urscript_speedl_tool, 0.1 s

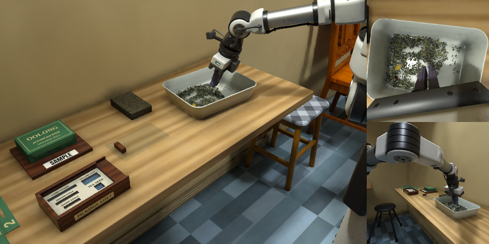R 101 537 1016, -29 94 18, 55 0 84, 6. Base. Camera 1375, 0 57 82, 100 1 0

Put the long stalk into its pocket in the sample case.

speedl(in_tool([-0.006, -0.001, 0.012, 0.00, 0.00, 0.00]), a=5)
rq_move(237)
set_base([0.000, 0.000, 0.00])
